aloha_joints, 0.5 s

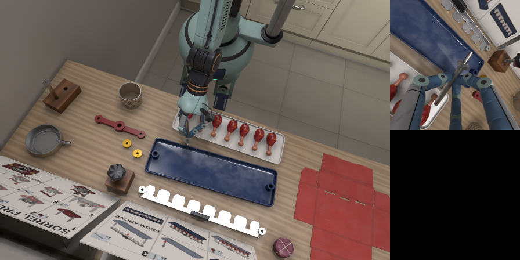R joints -1 10 137 17 -5 61, 432 5 107, 50 -1 -86, 18 -98 12, 4, tips 0 -15 145, 5 6 141, -5 6 141. Torso joints 280. Base. Camera 826 71 910, -46 -5 -89, -27 96 9
[-0.026, 0.176, 2.396, 0.299, -0.093, 1.073, 0.03, 0.000, -0.015, 0.145, 0.005, 0.006, 0.141, -0.005, 0.006, 0.141, 0.280, 0.000, 0.000, 0.000]

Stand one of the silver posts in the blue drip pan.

[-0.334, 0.252, 2.466, 0.372, -0.615, 1.236, 0.18, 0.000, 0.014, 0.124, -0.022, -0.013, 0.115, 0.021, -0.012, 0.116, 0.280, 0.000, 0.000, 0.000]
